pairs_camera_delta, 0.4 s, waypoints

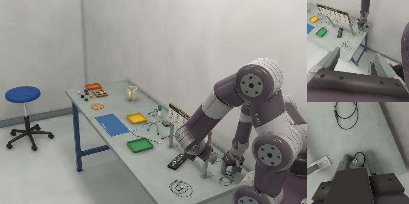R 392 360 1684, -11 73 67, 98 -5 20, 50. L 164 172 1110, 29 32 90, 77 49 -42, 94. Base. Camera 1024, 3 -91 -41

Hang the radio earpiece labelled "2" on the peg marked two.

R: position x=+0 y=+3 z=+1 rotation rx=-0.4 ry=-0.2 rz=+0.3 grip=-16 | L: position x=+0 y=+0 z=+0
